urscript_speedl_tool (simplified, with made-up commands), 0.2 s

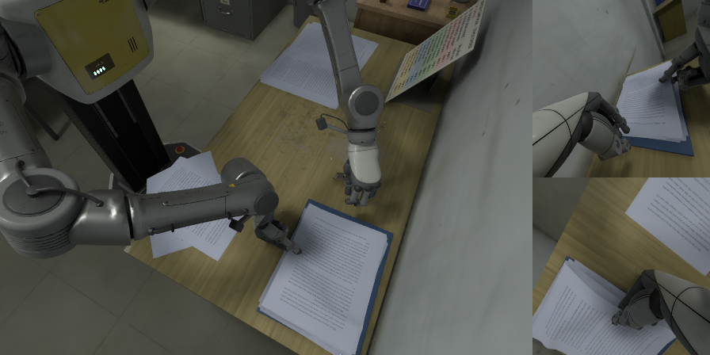R 65 713 240, 79 41 -46, -35 91 21, 0, tips 17 43 136, 18 59 137, 7 49 68, -11 46 60. L 209 671 364, 1 100 -6, -18 6 98, 8, tips 16 -38 135, 26 -63 135, 6 -63 136, -10 -44 71. Base. Camera 761, 0 85 53, 100 0 0

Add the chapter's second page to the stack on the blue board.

right: speedl(in_tool([-0.002, 0.000, -0.001, 0.00, 0.00, 0.00]), a=5)
right: rq_move(255)
right: set_thumb([0.000, 0.000, 0.000])
right: set_index([0.000, 0.000, 0.000])
right: set_middle([0.000, 0.000, 0.000])
right: set_ring([0.000, 0.000, 0.000])
left: speedl(in_tool([0.040, -0.091, 0.011, 0.00, 0.00, 0.00]), a=5)
left: rq_move(234)
left: set_thumb([0.000, 0.000, 0.000])
left: set_index([0.000, 0.000, 0.000])
left: set_middle([0.000, 0.000, 0.000])
left: set_ring([0.000, 0.000, 0.000])
set_base([0.000, 0.000, 0.00])
